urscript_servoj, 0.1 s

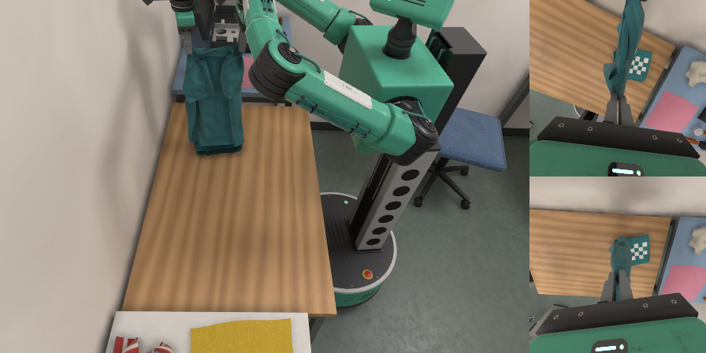R joints 117 23 -94 74 -68 102 44, 647 -114 431, 0 1 -100, 15 -99 -1, 7. L joints 118 -1 -84 84 107 -99 96, 487 -138 423, 16 4 -99, 15 -99 -2, 4. Torso joints 626. Base. Camera 538 876 999, -10 -64 -76, -99 9 5
servoj([2.0336, 0.4035, -1.6389, 1.2892, -1.1859, 1.7822, 0.7642]) # right
rq_move(238) # right
servoj([2.0534, -0.0240, -1.4625, 1.4697, 1.8755, -1.7356, 1.6758]) # left
rq_move(245) # left
set_torso([0.626])
set_base([0.000, 0.000, 0.0000])

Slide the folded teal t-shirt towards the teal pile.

servoj([2.0684, 0.3410, -1.6411, 1.2476, -1.1521, 1.7945, 0.8025]) # right
rq_move(239) # right
servoj([2.0775, 0.0407, -1.4373, 1.5186, 1.9122, -1.7746, 1.6594]) # left
rq_move(255) # left
set_torso([0.627])
set_base([0.000, 0.000, -0.0004])
